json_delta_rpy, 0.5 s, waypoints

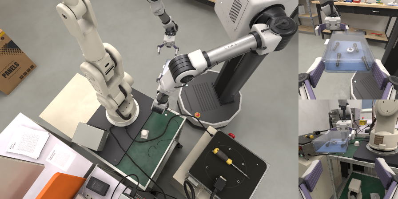R 404 -76 163, 39 92 -1, 92 -39 0, 96. L 437 92 169, -51 -84 -18, -86 52 0, 87. Camera 645 680 1174, -5 -43 -90, -97 23 -5

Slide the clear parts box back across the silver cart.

{"right": {"position": {"x": -4.6, "y": -11.9, "z": -0.1}, "rotation": {"roll": 0.1, "pitch": -0.2, "yaw": 0.2}}, "left": {"position": {"x": -58.7, "y": 56.6, "z": 0.3}, "rotation": {"roll": 0.1, "pitch": 0.5, "yaw": -23.8}, "grip": 0.72}}
